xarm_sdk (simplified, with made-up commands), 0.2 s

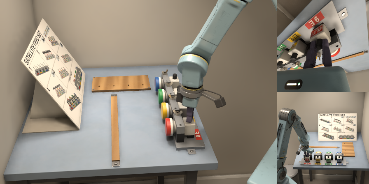R 418 115 85, 0 0 -100, -32 95 0, 14. Base. Camera -4 929 692, 53 -69 -49, -80 -61 -1
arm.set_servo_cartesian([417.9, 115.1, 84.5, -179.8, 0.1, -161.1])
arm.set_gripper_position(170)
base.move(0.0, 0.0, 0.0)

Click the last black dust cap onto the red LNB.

arm.set_servo_cartesian([416.9, 116.0, 83.5, -180.2, 0.3, -161.1])
arm.set_gripper_position(347)
base.move(-0.1, 0.1, 0.0)
